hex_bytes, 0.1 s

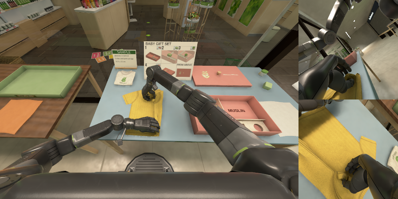R 17 588 452, 42 91 0, -90 42 -11, 26, tips 15 26 124, 21 67 125, 4 67 125, -13 67 122, -28 68 110. L 36 586 207, 70 71 -1, -71 70 4, 21, tips 15 -29 124, 21 -65 125, 4 -65 125, -12 -63 122, -28 -65 109. Base. Head 0 52. Camera 615, 0 80 60, 100 0 0

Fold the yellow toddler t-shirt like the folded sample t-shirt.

800800800800800800BD18008008008008008008017F17FD800800800800800800800800800800800800C6B800800800800800800800800800800800800800800800800800800800800
